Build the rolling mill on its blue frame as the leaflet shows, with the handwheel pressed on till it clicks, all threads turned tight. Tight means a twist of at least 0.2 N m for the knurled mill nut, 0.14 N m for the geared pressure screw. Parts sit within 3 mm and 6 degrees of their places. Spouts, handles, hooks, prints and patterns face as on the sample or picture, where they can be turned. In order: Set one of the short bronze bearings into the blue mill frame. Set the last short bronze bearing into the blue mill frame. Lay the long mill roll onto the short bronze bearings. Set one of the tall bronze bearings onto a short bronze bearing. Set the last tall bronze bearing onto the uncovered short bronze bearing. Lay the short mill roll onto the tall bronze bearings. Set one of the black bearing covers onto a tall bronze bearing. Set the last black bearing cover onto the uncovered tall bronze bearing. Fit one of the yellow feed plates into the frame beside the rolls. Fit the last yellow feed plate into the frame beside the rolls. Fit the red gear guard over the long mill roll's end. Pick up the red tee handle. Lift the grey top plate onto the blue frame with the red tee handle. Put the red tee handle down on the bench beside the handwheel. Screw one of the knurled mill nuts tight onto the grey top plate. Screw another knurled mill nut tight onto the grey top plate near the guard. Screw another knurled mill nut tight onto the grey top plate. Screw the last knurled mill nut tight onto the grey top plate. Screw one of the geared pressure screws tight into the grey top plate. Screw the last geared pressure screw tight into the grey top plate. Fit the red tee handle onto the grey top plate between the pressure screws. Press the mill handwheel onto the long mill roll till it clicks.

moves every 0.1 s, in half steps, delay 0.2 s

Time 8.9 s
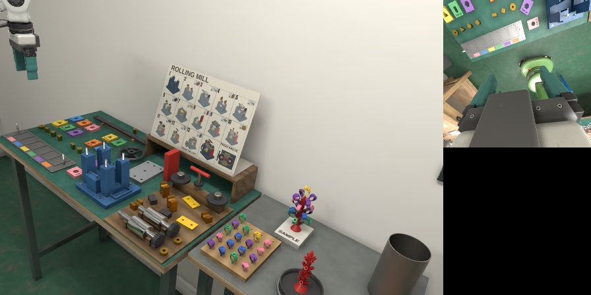C527 R352593530500600500570500428094e281570506

hold
B503496500
B509485500
R503500499 B517472500
B524462500
B527457500
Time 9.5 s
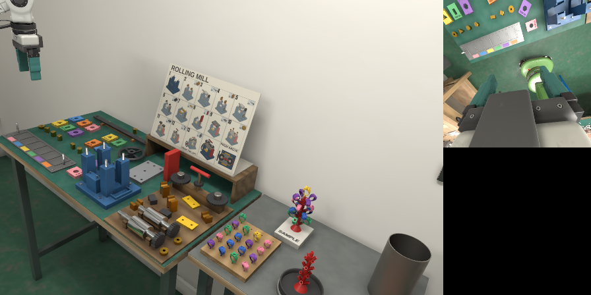C527 R357593529500600500570500428094e285570506

B527457501
B524462501
B518471500
B510484499
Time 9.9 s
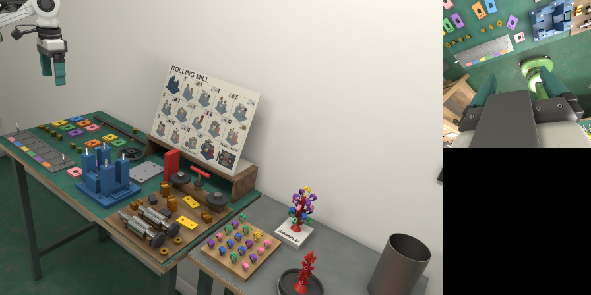C527 R381593523500600500570500429094e310570500

hold
hold
hold
hold
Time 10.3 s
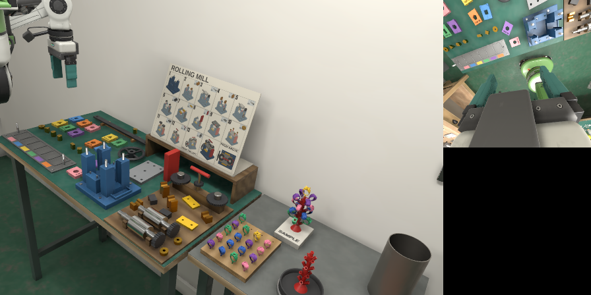C527 R385593522500600500570500428094e315570498

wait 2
R500500500
R500502500
Re498496496
Re497488493
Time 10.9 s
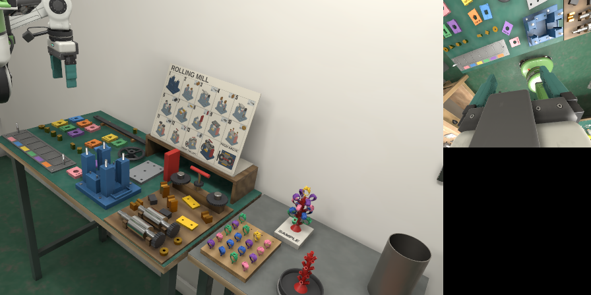C527 R385594522500600500570500428094e315570498

Re495486492
Re497490493
R500498500e496492495
Re498490496
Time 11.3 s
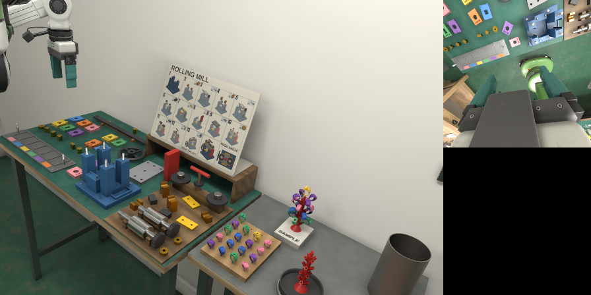C527 R385594522500600500570500428094e314568497

Re499494497
hold
hold
hold
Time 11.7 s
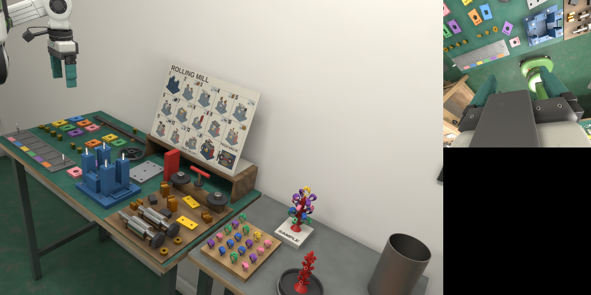C527 R385593522500600500570500428094e314566497

hold
hold
R517516503500516500460e500482504
R534536509500534500460e509466512
R550554514500552500460e522462522
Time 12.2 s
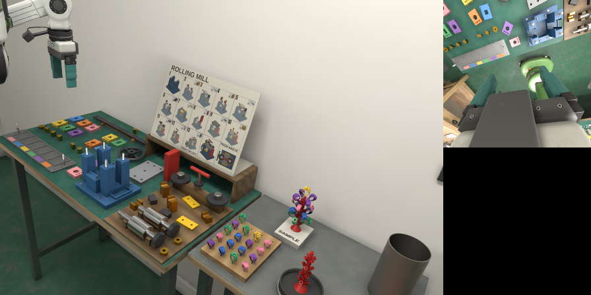C527 R386594522500600500569500428094e314567496

R563566515500564500500e534490532
R572574513501572498500e547518538
R576572509501574498460
R576566502500576500460
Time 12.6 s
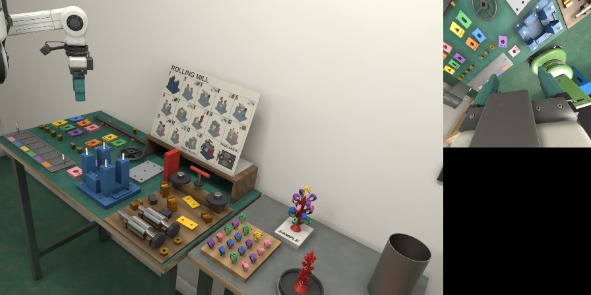C527 R397606525499600499534500406080e318561501

R577562497500576500468e564522537
R576556490501576498500e559504534
R573548484501574498500
R571542475500574500500
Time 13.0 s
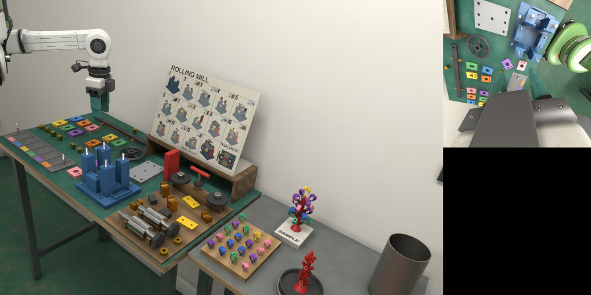C527 R414621525500600499479499402044e331567510

R570538470500574500500
R567532463501576498500
R562528456501576498500e557506518
R557524448500576500500e556510515
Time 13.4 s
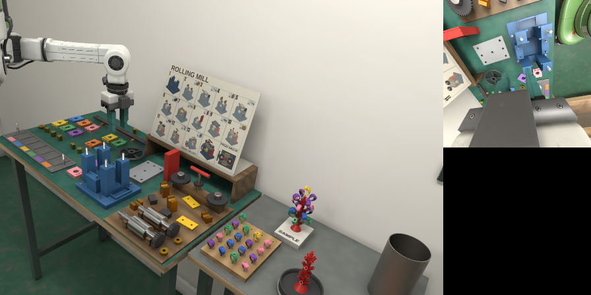C527 R431631519500600500425499434035e348570517

R552522445500574500500e557518511
R546522439500574500500
R542522434500574500500
R535526430500576500500
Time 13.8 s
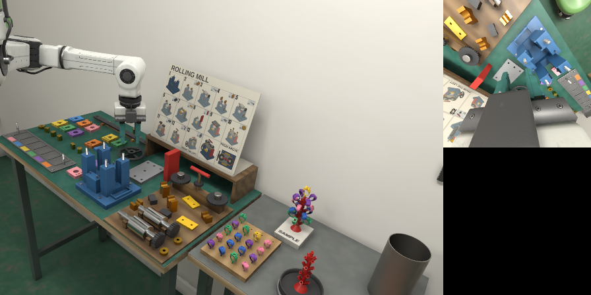C527 R441635509499600500403499477035e358572519

R529532429498576499500
R525544428498574499500
R519560430500570500500e548520499
R513578440500558500500e541528494
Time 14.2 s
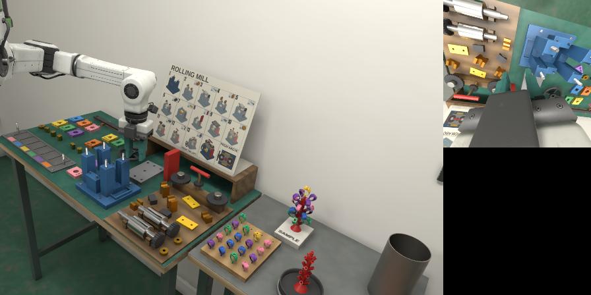C527 R448642494499600500406500533035e369575520

R507586458500542500500
R504576479498522499500
R501556491498508499500
R498528499
